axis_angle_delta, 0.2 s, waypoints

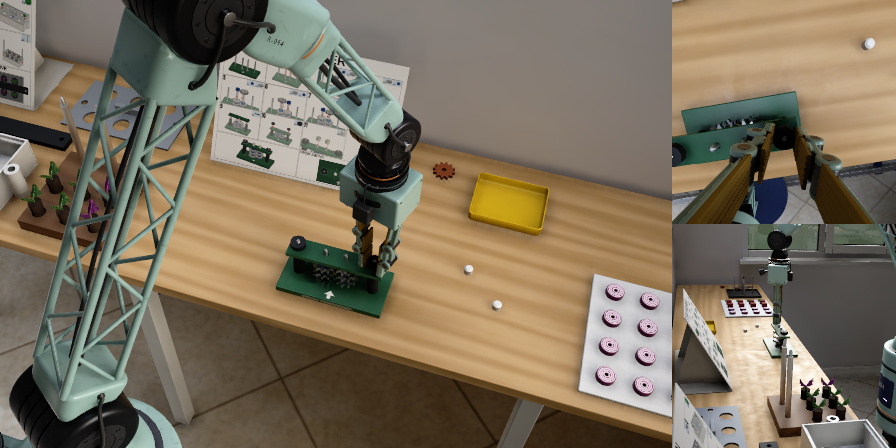R 529 -315 119, 0 0 -100, -30 -95 0, 28. Base. Camera -313 -502 1265, 61 19 -77, 31 -95 1

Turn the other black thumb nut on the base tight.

position: 0.1 0.1 -0.1; rotation: 0.34 -0.44 0.83 0.4; gripper: 0.0
base: 0.0 0.0 0.0
